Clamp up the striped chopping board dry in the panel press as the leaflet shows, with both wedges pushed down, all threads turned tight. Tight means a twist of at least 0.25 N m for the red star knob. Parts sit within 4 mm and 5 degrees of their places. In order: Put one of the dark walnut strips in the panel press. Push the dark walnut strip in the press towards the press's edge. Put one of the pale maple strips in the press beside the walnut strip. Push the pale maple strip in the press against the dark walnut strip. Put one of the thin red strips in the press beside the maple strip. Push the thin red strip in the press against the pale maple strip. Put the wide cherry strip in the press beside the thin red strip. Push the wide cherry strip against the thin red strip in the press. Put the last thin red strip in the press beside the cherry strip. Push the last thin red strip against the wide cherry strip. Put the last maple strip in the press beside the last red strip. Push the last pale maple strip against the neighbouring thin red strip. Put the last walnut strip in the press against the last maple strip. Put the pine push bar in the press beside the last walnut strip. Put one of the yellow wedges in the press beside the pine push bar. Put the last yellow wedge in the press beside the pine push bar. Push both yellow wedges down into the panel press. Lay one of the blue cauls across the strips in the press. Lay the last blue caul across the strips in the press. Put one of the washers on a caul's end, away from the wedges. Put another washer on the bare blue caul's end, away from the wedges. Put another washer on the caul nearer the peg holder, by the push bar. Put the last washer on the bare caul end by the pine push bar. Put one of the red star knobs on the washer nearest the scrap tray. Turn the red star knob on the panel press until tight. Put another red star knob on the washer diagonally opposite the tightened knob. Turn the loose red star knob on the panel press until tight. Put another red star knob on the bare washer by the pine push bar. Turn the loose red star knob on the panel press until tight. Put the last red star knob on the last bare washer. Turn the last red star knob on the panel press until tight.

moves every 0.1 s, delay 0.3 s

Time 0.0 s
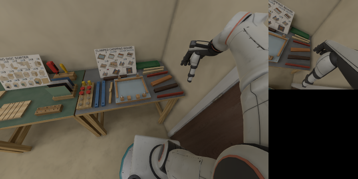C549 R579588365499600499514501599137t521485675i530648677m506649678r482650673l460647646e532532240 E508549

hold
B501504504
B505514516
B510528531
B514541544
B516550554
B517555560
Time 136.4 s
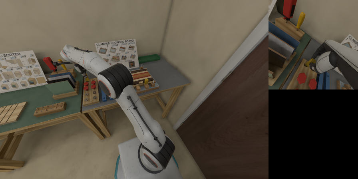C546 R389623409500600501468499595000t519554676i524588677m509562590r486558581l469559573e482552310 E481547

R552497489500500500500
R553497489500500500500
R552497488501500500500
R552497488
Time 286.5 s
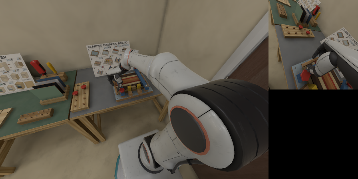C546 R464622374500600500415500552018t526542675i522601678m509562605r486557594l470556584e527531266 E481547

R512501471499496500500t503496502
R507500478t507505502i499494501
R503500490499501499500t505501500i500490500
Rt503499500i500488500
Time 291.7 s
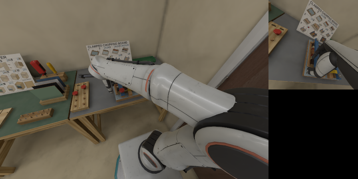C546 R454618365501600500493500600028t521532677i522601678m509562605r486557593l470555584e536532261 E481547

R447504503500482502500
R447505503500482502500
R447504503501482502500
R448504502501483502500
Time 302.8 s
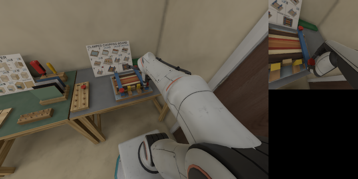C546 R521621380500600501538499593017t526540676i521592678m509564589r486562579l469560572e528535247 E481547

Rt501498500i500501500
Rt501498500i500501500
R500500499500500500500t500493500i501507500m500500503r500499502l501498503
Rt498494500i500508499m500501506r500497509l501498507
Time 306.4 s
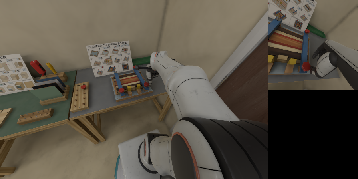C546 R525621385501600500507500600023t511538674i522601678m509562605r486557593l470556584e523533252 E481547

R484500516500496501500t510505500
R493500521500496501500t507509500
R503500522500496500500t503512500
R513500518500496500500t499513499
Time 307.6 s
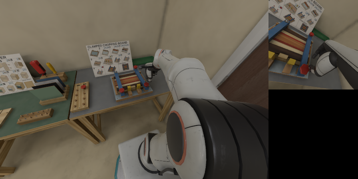C546 R525621389500600500489500599017t518544675i522601678m509562605r486557593l470556584e523532259 E481547

R476501498500496500500t511495501
R478501507500496501500t512502501
R484500515499496501500t510508500
R492500521500496501500t506511500
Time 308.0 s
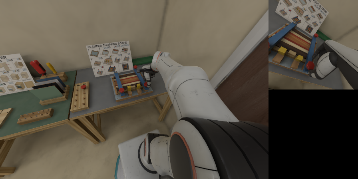C546 R520622384501600500483500598036t512525676i522601678m509562605r486557593l470556584e523533252 E481547

R502500522500496501500t502513499
R513500518501496500500t497513499
R521500511501496500500t492509498
R524500499501495500500t490503499
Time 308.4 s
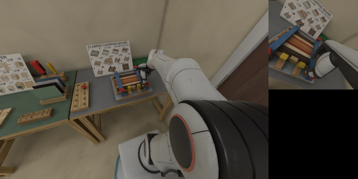C546 R513622389501600499477501597038t528523678i522601678m509562605r486557593l470556584e524532259 E481547

R521501488501495500500t489496500
R513501480500495500500t492491501
R503502476500496500500t495487502
R494501477500496500500t500486503
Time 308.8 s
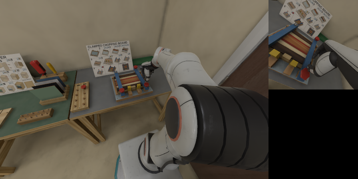C546 R520622394500600499471501596017t526543675i522601678m509562605r486557593l470556584e524531264 E481547

R485501481499496500500t504487503
R478501487499496500500t508492502
R476500496499496501500t511498501
R477500506499496501500t511505500
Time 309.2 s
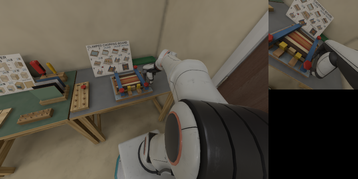C546 R521622385501600501464500593029t512531676i522601678m509562605r486557593l470556584e522532258 E481547

R483500515500496501500t509509500
R490500521500496501500t505514499
R501500523500496501500t501517499
R512499522501496500500t496521498
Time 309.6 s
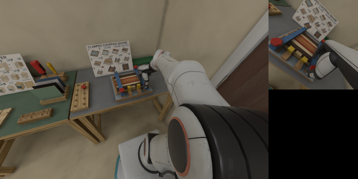C546 R513622385501600499458501591042t523519678i522601678m509562605r486557593l470556584e523532257 E481547

R522500513501495500500t492512498
R525501500501495500500t489504499
R522501488501495500500t490497500
R514500479500495500500t493492501
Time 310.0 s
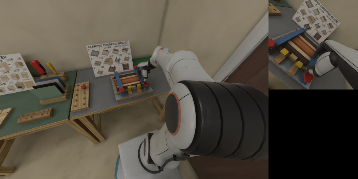C546 R514622393501600499454501589021t530539676i522601678m509562605r486557593l470556584e524531266 E481547

R507501473500495500500t497489502
R499500469500496500500t501486503
R495501472t507496503i500495500
R496500484i500490500
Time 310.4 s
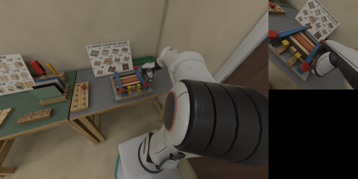C546 R522622388501600500447500585015t516546674i522601678m509562605r486557593l470556584e523531266 E481547

R499500496499501500500t504501500i500488500
Rt502503499i500498499
Rt503518496i502487496m500500498r500500498l500500498
Rt504534490i504474491m500500495r500500496l501500496
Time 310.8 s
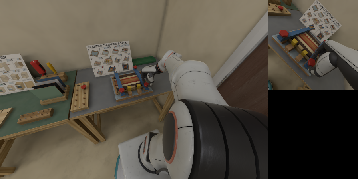C546 R521622380501600501445500584020t519538677i522596678m509562605r486557593l470556584e521532258 E481547

Rt505542485i505465486l501501496
R499499499500505500500m500500495r500500496l501501496
R498499499500515500500t506541485i507464486m500500496r499500496l501501496
R498498499500522500500m500500496r499500496
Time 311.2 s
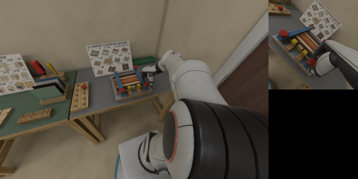C546 R521622380501600500446500584017t519540676i522594677m509562602r486557591l470556582e521532258 E481547

R499498500500524500500m500500496r500501496l500501497
R498499499501524500500t511540486i502464486m500500496r500501496l500501497
R498498499501522500500t513540486m500500496r500501496l500501497
R498498500501521500500t516539486m500500496r500501496l500501497
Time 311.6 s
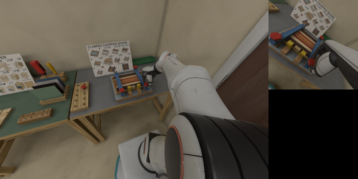C546 R521622380500600499467501594015t515542676i527593678m509562597r486557586l470557577e521533253 E481547

R498498500500521500500
R498498500500522499500t518540485m500501497r499502498l500501498
R498498500500523499500
R498498500501524500500
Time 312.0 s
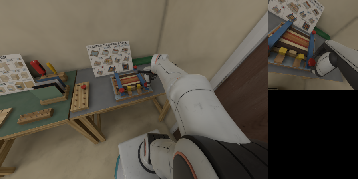C546 R521622380500600499499501600014t511542675i522592677m509562591r486558581l469559573e523534247 E481547

R498498501501525500500t519540485i505465487m500501499r500502499
R498498501500526499500
R498498501500524499500t521540485
R498498501500517499500
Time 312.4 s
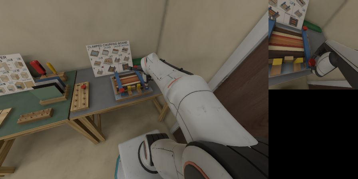C546 R521622380499600500532501595015t511542675i522593677m509563589r486560580l469559572e527535247 E481547

R499498501500512500500
R500500500500500500500t522540485i506466487
hold
hold
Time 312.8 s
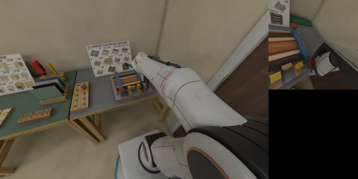C546 R521622380500600500557500582015t511542675i521592677m509564589r486561579l469559572e529533252 E481547

hold
hold
R500500500500500500500
Rt519541484
hold
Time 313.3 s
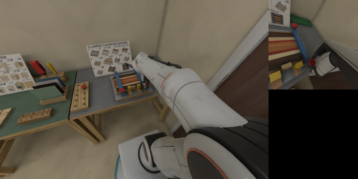C546 R521622380501600500555500584015t515542676i522592677m509564589r486561579l469559572e529533251 E481547

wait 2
Rt509521494i502483495
Rt499500500i500499500
Rt500499500i500501500
Rt500499500i500501500
Rt501499500i500502500
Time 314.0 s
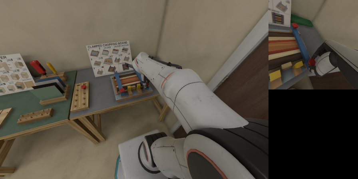C546 R521622380501600500554500584016t517541676i522593677m509564589r486561579l469559572e529534251 E481547

Rt501498500i500502500
Rt504493500i500506500m500499506r500498505l501498505
Rt504494500m500497510l500498504
Rt504496500m500498512r500497510l500497508
Rt502500500i499499500m500500509l500499504
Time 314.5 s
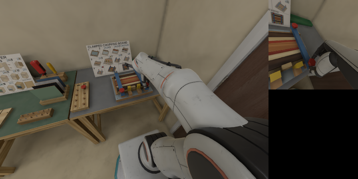C546 R521623380501600500555500584020t516538676i522596677m509564589r486561579l469559572e529533251 E481547

R500493500m500501506r500500505
R500483500500501500500r500500503l501500502
R493475500500499500500t501499500i500500501m500500503r500500503l501498504
R480474501500494500500
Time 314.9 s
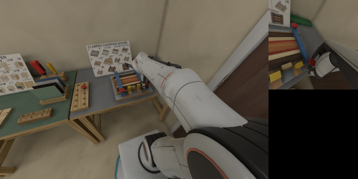C546 R521623380501600500555500584027t521533676i522601677m509561601r486558589l469556579e529533251 E481547

R465481502500488500500r500499502l501500503
R454494502500485500500
R449504502499483500500
R448506503499482501500
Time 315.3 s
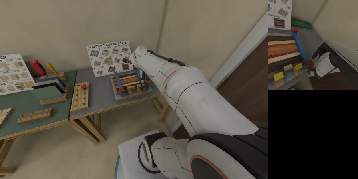C546 R517613380501600501552499585027t521533676i521601678m509562605r486558592l470555583e530534250 E481547

R448506503500482502500
R447506502500482502500
R447506502500482502500
R447506503500482502500
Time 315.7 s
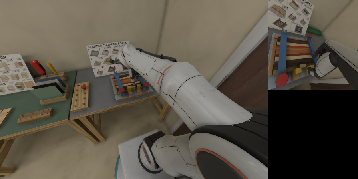C546 R496613381502600500530499595028t522532676i521601679m509562605r486557594l470555584e532533255 E481547

R448506503500483502500
R448505503500483502500
R448506502500482502500
R448506502500482502500
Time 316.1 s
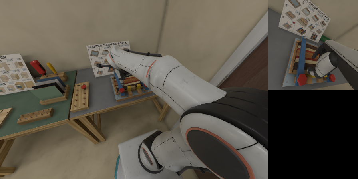C546 R474615382502600500504500600028t522532676i521601679m509562605r486557594l470555584e530532263 E481547

R448506503501483502500
R448505503501483502500
R448505502500482502500
R449505503500482502500
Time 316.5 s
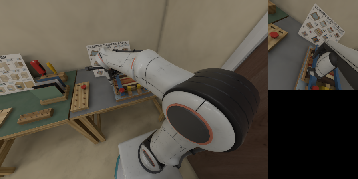C546 R454617383502600500481501598028t522532676i521601679m509562605r486557594l470555584e524531272 E481547

R449506503500483502500
R449506503500483502500
R448506502500483502500
R449505503500483502500
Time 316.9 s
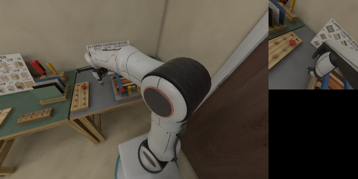C546 R428620384502600500453501588028t522532676i521601679m509562605r486557594l470555584e515532282 E481547

R450505503501483502500
R454505503501484503500
R464507501500487503500
R480510501500493502500
